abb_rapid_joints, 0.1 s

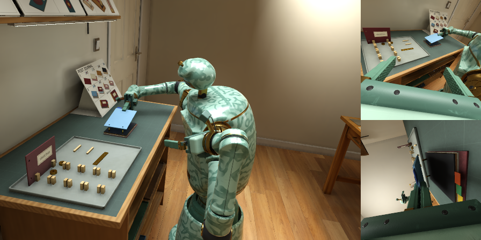R joints 121 99 -113 103 -37 77 -24, 461 -370 85, 32 92 -24, -10 -22 -97, 3. L joints 38 47 63 137 -92 130 -40, 301 308 245, 46 -83 -32, -87 -49 1, 110. Torso joints 163. Base. Camera 519 1095 632, -23 -90 -37, -97 21 11
T_ROB_R: MoveAbsJ [121.0,99.1,-112.8,102.8,-37.2,76.9,-24.1], vmax, fine, tool0;
T_ROB_R: g_MoveTo 2.9;
T_ROB_L: MoveAbsJ [38.3,47.0,63.2,137.1,-92.4,130.1,-40.4], vmax, fine, tool0;
T_ROB_L: g_MoveTo 110.0;
Set_torso [162.6];
Set_base [0.0,0.0,0.0];

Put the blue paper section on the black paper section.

T_ROB_R: MoveAbsJ [120.8,99.0,-113.2,102.8,-36.8,76.6,-24.8], vmax, fine, tool0;
T_ROB_R: g_MoveTo 0.0;
Set_base [-0.1,0.0,0.0];
